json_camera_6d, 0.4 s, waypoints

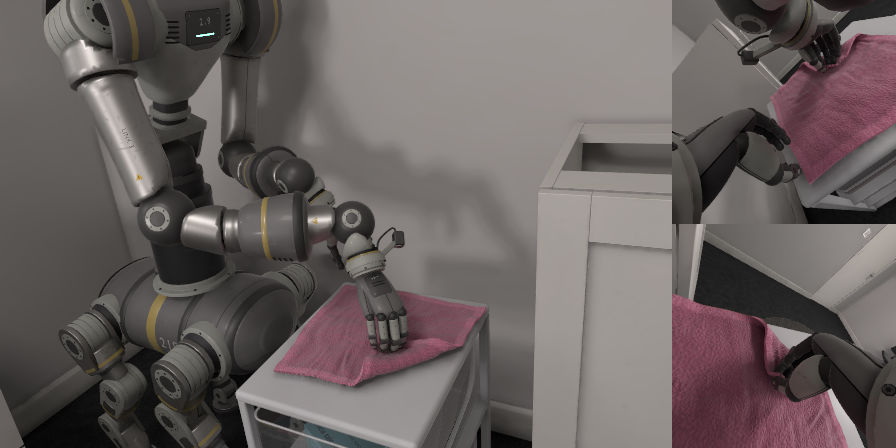R 92 188 878, 11 92 37, 34 32 -89, 2, tips 13 34 102, 17 48 104, 3 49 105, -10 46 102, -23 47 92. L 27 80 1056, 16 93 34, -86 -4 51, 28, tips 12 -19 105, 18 -60 105, 3 -60 105, -10 -60 102, -23 -62 92. Camera 1152, -12 -92 -37
{"right": {"position": [0.092, 0.188, 0.878], "rotation": [0.933, -0.229, 0.277, 0.341, 0.317, -0.885], "gripper": 0.002, "thumb": [0.013, 0.034, 0.102], "index": [0.017, 0.048, 0.104], "middle": [0.003, 0.049, 0.105], "ring": [-0.010, 0.046, 0.102], "little": [-0.023, 0.047, 0.092]}, "left": {"position": [0.027, 0.080, 1.056], "rotation": [-0.490, 0.377, -0.786, -0.858, -0.045, 0.512], "gripper": 0.028, "thumb": [0.012, -0.019, 0.105], "index": [0.018, -0.060, 0.105], "middle": [0.003, -0.060, 0.105], "ring": [-0.010, -0.060, 0.102], "little": [-0.023, -0.062, 0.092]}}

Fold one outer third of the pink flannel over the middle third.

{"right": {"position": [0.093, 0.188, 0.875], "rotation": [0.933, -0.229, 0.278, 0.342, 0.317, -0.885], "gripper": 0.000, "thumb": [0.013, 0.040, 0.100], "index": [0.018, 0.044, 0.103], "middle": [0.003, 0.047, 0.104], "ring": [-0.010, 0.045, 0.102], "little": [-0.023, 0.047, 0.092]}, "left": {"position": [0.027, 0.080, 1.057], "rotation": [-0.490, 0.377, -0.786, -0.858, -0.046, 0.512], "gripper": 0.028, "thumb": [0.012, -0.019, 0.105], "index": [0.018, -0.060, 0.105], "middle": [0.003, -0.060, 0.105], "ring": [-0.010, -0.060, 0.102], "little": [-0.023, -0.062, 0.092]}}
